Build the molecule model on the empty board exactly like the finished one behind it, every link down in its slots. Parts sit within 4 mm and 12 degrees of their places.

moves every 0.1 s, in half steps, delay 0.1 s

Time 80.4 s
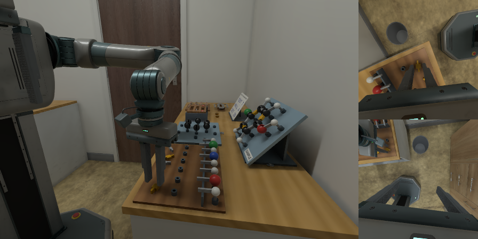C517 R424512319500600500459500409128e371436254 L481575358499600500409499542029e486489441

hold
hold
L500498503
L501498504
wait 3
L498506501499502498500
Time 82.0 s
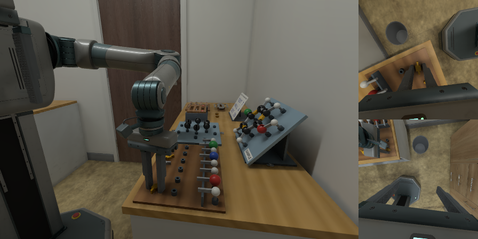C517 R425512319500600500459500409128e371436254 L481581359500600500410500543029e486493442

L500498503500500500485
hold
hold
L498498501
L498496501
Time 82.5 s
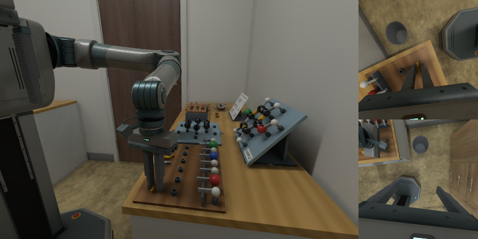C517 R425512319500600500459500409128e371436254 L481581359500600500410500543018e486493442

L498482501
L499464506
L505438524e506460528
L509422548500498500500e507448550
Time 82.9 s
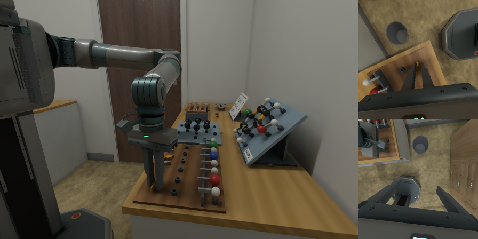C517 R425512319500600500459500409128e371436254 L481577359500600500410500543018e486492442

L517424580500494500500e505452581
L521438606500492500500e501462602
L526462623501492502500e495474621
L528482629501492502500
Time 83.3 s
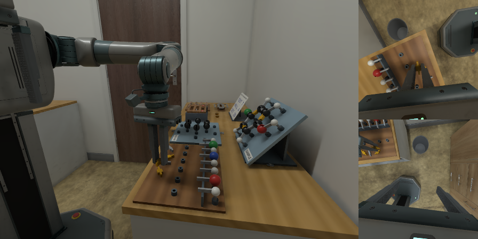C517 R424512319500600500459500409128e371436254 L484565373501600499408501540018e487484455

L528494629501492502500
L528496629500492500500
L528498629500492500500
L528498629500492500500e463496617
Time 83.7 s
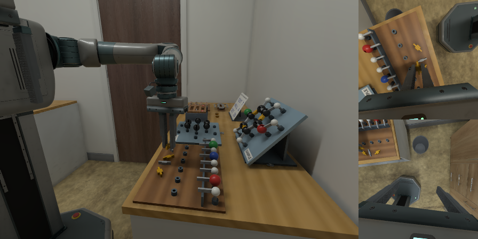C517 R425512319500600500459500409128e371437254 L490564395500600499406501535018e484482477

L528498629503492500500e459496610
L528498629503490500500e456492602
L528500629502490499500
L527498627500492500500
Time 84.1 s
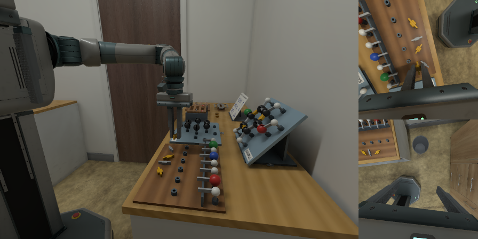C517 R425512319500600500459500409128e371436254 L495564417500600499405500530018e477481497

L527498627500492500500
L527498627500492500500
L528498629502492499500
L528498629502492499500
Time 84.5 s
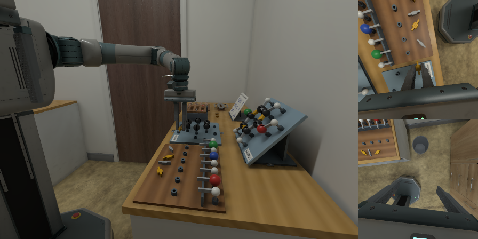C517 R425512319500600500459500409128e371436254 L500564439500600499403500526018e467481515

L527498627502492499500e443494567
L527496627502490499500
L527496620502490499500
L523498612500492500500
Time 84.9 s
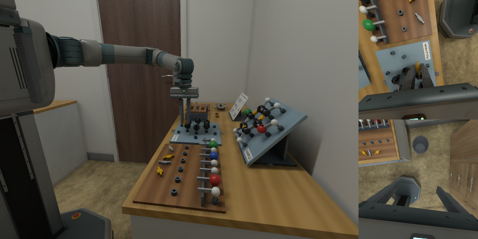C517 R425512319500600500459500409128e371436254 L506564461500600499402501520018e456481528

L520500590500494500500
L514504566502494499500
L507506537
L500506517
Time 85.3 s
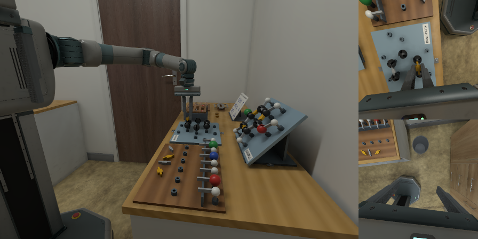C517 R425512319500600500459500409128e371436254 L509565476500600499401500516018e449481534

hold
L498500501
hold
hold
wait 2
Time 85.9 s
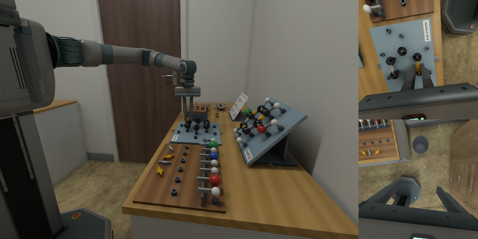C517 R425512319500600500459500409128e371436254 L510566478501600500401501516018e448482535

hold
L496496495
hold
L496496495
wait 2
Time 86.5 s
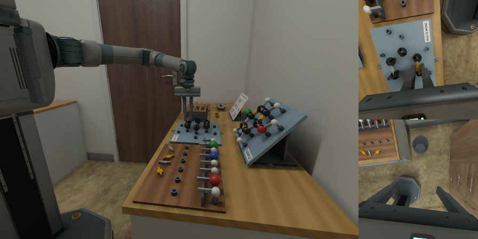C517 R425512319500600500459500409128e371436254 L510566477501600500401501516018e448482535

hold
L497498500
L497502500501500502500
L497504500504500502500
L497508500
L497508500
L497510500
